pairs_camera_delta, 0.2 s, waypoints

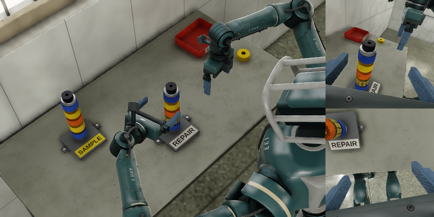R 186 -96 1514, 4 62 79, 61 -64 47, 110. L -6 -1 1394, 52 -49 70, 85 38 -36, 110. Base. Camera 1375, -4 -62 -79

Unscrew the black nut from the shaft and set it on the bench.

R: position x=+1 y=+0 z=+0 rotation rx=+0.0 ry=-0.1 rz=+0.0 | L: position x=+1 y=+0 z=+0 rotation rx=+0.0 ry=-0.1 rz=+0.0 | base forward=+23 left=+21 turn_left=-0.7
